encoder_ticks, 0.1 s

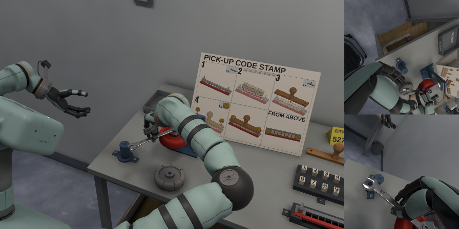R joints 117 73 -83 103 123 -60 19, 578 -117 975, 2 4 -100, 61 79 5, 12, tips 13 27 105, 18 52 106, 3 52 105. L joints 83 76 -35 117 126 -69 -164, 538 95 1065, 41 -91 0, 0 0 100, 45, tips 13 -11 104, 18 -68 105, 4 -68 105. Torso joints 121. Base. Camera -156 -493 1682, 74 31 -60, 41 -91 3
3377,2876,1108,3216,3449,1370,2268,12,13,27,105,18,52,106,3,52,105,2997,2916,1651,3381,3477,1265,183,45,13,-11,104,18,-68,105,4,-68,105,121,0,0,2048

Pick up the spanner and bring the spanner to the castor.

3377,2876,1108,3215,3449,1370,2268,17,13,25,105,18,56,106,3,55,105,2997,2916,1651,3381,3477,1265,183,45,14,-11,104,18,-68,105,4,-68,105,121,0,0,2048
